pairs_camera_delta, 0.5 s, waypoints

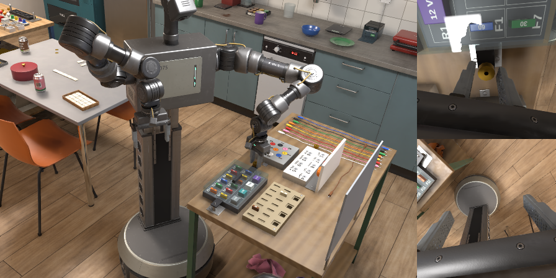R -210 7 1556, -6 83 55, -90 19 -38, 110. L 214 107 1921, -6 84 55, -61 -47 64, 34. Base. Camera 1169, 6 -83 -55

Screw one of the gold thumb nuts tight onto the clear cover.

R: position x=+1 y=+0 z=+1 | L: position x=+0 y=+0 z=+0 rotation rx=+3.8 ry=-55.0 rz=-36.3 | base forward=+0 left=+0 turn_left=+0.0
